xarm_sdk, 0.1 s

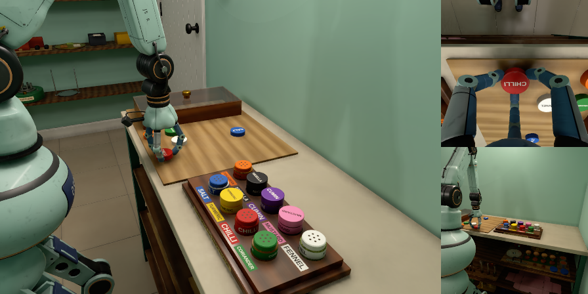R 322 55 30, 1 0 -100, 50 87 1, 42, tips 0 -28 146, 26 15 146, -26 15 146. Base. Camera 136 -768 494, 36 81 -47, 91 -40 0
arm.set_servo_cartesian([322.0, 55.3, 30.1, 179.6, 0.4, 150.2])
arm.set_gripper_position(254)
arm.move_thumb(0.0, -28.0, 145.8)
arm.move_index(26.0, 14.6, 146.3)
arm.move_middle(-25.7, 15.2, 145.9)
base.move(0.0, 0.0, 0.0)

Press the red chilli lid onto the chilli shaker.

arm.set_servo_cartesian([324.3, 41.3, 61.1, 179.7, 0.3, 150.1])
arm.set_gripper_position(166)
arm.move_thumb(0.0, -3.8, 134.7)
arm.move_index(-4.9, -2.7, 128.8)
arm.move_middle(4.1, -2.4, 128.6)
